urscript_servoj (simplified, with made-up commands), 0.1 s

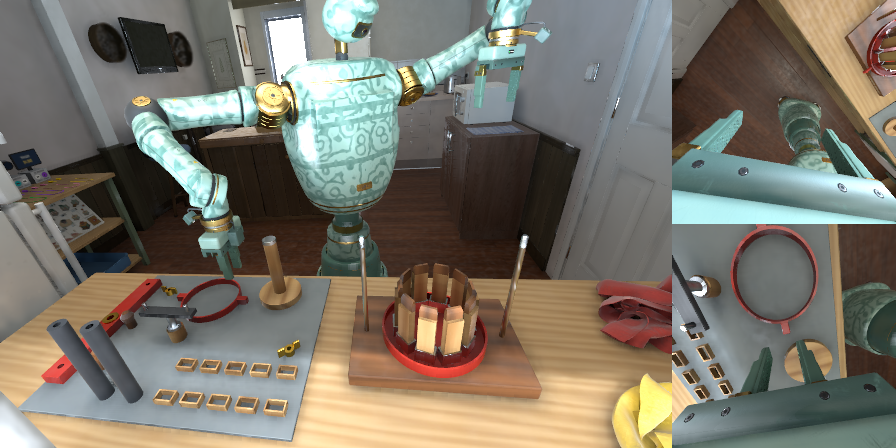R joints 40 97 -64 118 -120 74 130, 295 -472 124, -1 0 -100, -81 58 1, 35. L joints 138 53 -109 111 159 -118 95, 398 256 427, 0 0 -100, 0 -100 0, 110. Torso joints 376. Base. Camera 964 -480 543, -81 36 -47, 45 89 -9
right: servoj([0.7001, 1.6889, -1.1174, 2.0671, -2.0867, 1.2862, 2.2765])
right: rq_move(174)
left: servoj([2.4121, 0.9255, -1.9100, 1.9359, 2.7665, -2.0626, 1.6572])
left: rq_move(0)
set_torso([0.376])
set_base([0.000, 0.000, 0.0000])

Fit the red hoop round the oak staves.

right: servoj([0.6588, 1.6281, -1.1600, 2.0134, -2.1269, 1.2101, 2.3287])
left: servoj([2.4116, 0.9242, -1.9100, 1.9348, 2.7666, -2.0625, 1.6572])
set_base([0.000, 0.000, -0.0002])
